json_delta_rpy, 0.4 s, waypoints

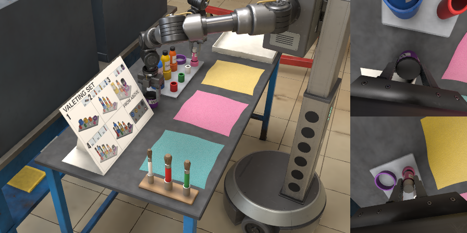R 537 -2 91, 0 0 -100, -100 2 0, 28. L 544 396 47, 0 -1 -100, -100 -7 0, 57. Base. Camera -335 1678 1110, 40 -69 -60, -86 -51 0

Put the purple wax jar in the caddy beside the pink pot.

{"right": {"position": {"x": 0.9, "y": 1.0, "z": -1.8}, "rotation": {"roll": 0.0, "pitch": 0.0, "yaw": 0.1}, "grip": 0.21}, "left": {"position": {"x": -0.1, "y": -0.2, "z": 0.5}, "rotation": {"roll": 0.0, "pitch": -0.1, "yaw": 0.0}, "grip": 0.48}}
